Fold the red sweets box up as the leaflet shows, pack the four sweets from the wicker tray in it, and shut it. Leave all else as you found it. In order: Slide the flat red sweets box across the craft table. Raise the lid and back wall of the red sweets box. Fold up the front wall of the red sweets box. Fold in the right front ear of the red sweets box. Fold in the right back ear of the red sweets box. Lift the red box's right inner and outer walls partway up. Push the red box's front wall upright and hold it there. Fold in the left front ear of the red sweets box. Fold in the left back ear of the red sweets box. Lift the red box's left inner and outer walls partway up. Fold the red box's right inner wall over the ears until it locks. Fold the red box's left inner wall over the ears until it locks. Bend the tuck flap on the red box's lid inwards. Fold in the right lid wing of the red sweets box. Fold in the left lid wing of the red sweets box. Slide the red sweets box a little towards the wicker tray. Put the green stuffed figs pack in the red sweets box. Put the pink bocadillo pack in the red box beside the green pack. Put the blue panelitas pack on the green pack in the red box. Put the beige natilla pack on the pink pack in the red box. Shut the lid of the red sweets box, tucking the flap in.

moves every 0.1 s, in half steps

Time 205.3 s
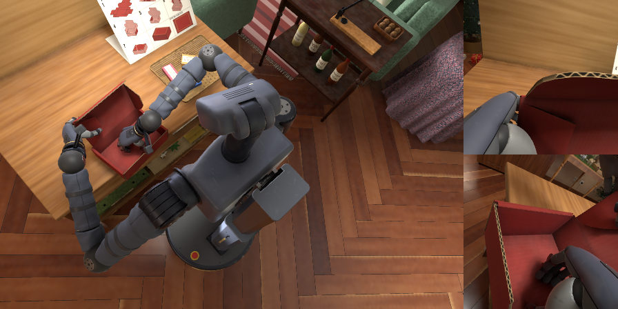C567 R441780361509600501402509485039t515519625i521572626m504575625r488575622l472577609e510705424 L405749369536567565588499452055t517491625i521420626m504421625r488420622l472419609e432752257

Ri501516501 L474508517t500494500
Ri502517501 L489506505t500493500
L510500483t499491500
L526496462t499491500
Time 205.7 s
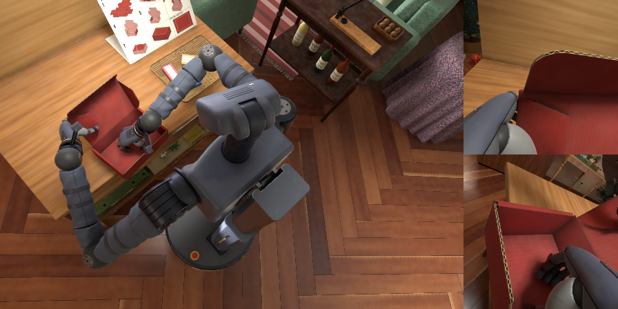C567 R441780362509600501402509485039t515519625i521573626m504575625r488575622l472577609e510705424 L403749370536567565588499452053t517489625i521420626m504421625r488420622l472419609e431752258

Ri501518501 L520496446t498492499
L500496438
Ri501518500 L483498434
Rm499504501 L473500433
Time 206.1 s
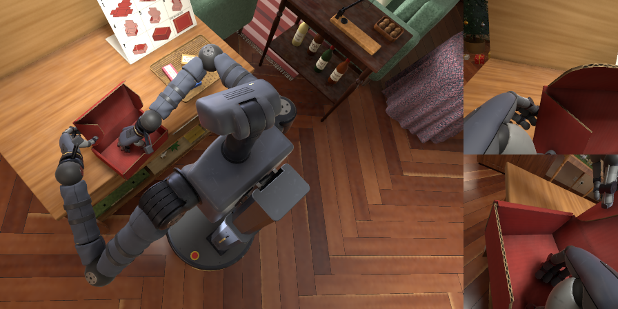C567 R441780362509600501402509485040t515519625i521573626m504575625r488575622l472577609e510705424 L405748357536567565588500452046t515482624i521420626m504421625r488420622l472419609e436749245

Ri502519500 L463500430t499500500
L459500431t500503500
Rm499503502 L468500455t500504500
hold
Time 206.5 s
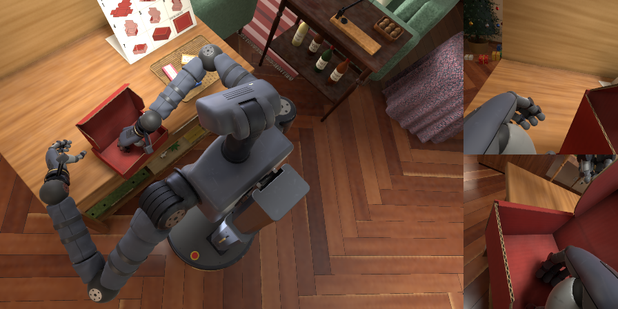C567 R441780361509600501402509485041t515519625i521574625m504575625r488575622l472577609e510705424 L398747344536567565588500452048t515484624i521420626m504421625r488420622l472419609e441744236

hold
hold
Ri501517501
Rm500503502
L494504501
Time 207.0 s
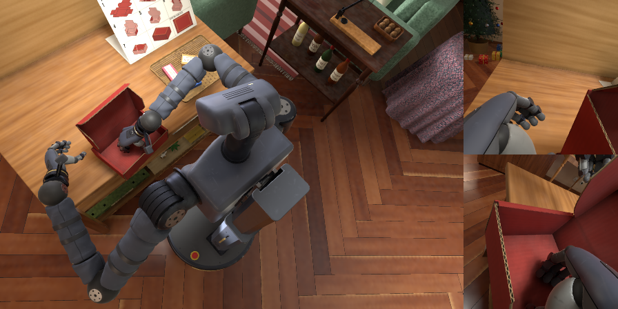C567 R441780361509600501402509485041t515519625i521575625m504575625r488575622l472577609e510705424 L398747344536567565588500452050t515485624i521420626m504421625r488420622l472419609e441744236

L492506501
Ri501516501 L492506501
hold
hold
